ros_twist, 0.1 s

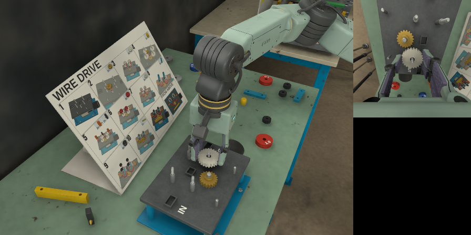R 660 399 948, 0 0 -100, 100 7 0, 47. Base. Camera 484 856 1467, 38 -66 -65, -87 -49 0

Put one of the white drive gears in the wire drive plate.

twist: {linear: {x: -0.003, y: 0.003, z: -0.054}, angular: {x: 0.00, y: 0.00, z: 0.00}}
gripper: {position: 0.037}
cmd_vel: {linear: {x: 0.000, y: 0.000}, angular: {z: 0.00}}
